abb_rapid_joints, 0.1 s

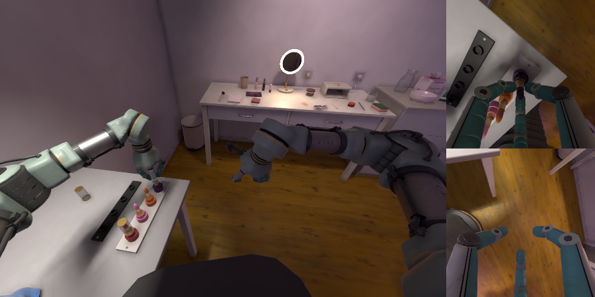R joints 84 41 -82 126 -149 108 -68, 490 -142 150, 39 7 -92, 43 -90 11, 49, tips 0 -33 146, 28 16 146, -28 17 146. L joints 78 32 -77 82 -141 116 -28, 576 196 85, 2 1 -100, 78 -62 1, 17, tips 0 16 145, 15 -8 145, -14 -8 145. Torso joints 322. Base. Camera 112 -11 587, 77 -10 -64, -13 -99 0
T_ROB_R: MoveAbsJ [84.2,40.6,-81.9,125.6,-148.7,108.4,-68.1], vmax, fine, tool0;
T_ROB_R: g_MoveTo 48.9;
T_ROB_R: Set_thumb [0.0,-32.8,146.1];
T_ROB_R: Set_index [27.6,16.0,146.1];
T_ROB_R: Set_middle [-28.0,16.6,146.4];
T_ROB_L: MoveAbsJ [78.3,31.6,-77.4,81.9,-140.8,116.0,-28.4], vmax, fine, tool0;
T_ROB_L: g_MoveTo 16.7;
T_ROB_L: Set_thumb [0.0,16.4,144.8];
T_ROB_L: Set_index [14.6,-8.1,145.2];
T_ROB_L: Set_middle [-13.7,-8.2,145.3];
Set_torso [321.7];
Set_base [0.0,0.0,0.0];

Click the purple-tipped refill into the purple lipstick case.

T_ROB_R: MoveAbsJ [84.2,40.6,-81.9,125.7,-148.8,108.4,-68.1], vmax, fine, tool0;
T_ROB_R: g_MoveTo 49.3;
T_ROB_R: Set_thumb [0.0,-32.5,146.0];
T_ROB_R: Set_index [28.2,16.1,146.0];
T_ROB_R: Set_middle [-29.0,16.9,146.3];
T_ROB_L: MoveAbsJ [79.4,36.4,-75.1,92.1,-143.9,114.6,-23.1], vmax, fine, tool0;
T_ROB_L: g_MoveTo 41.7;
T_ROB_L: Set_thumb [0.0,28.0,145.7];
T_ROB_L: Set_index [25.1,-14.3,146.3];
T_ROB_L: Set_middle [-25.4,-14.5,146.3];
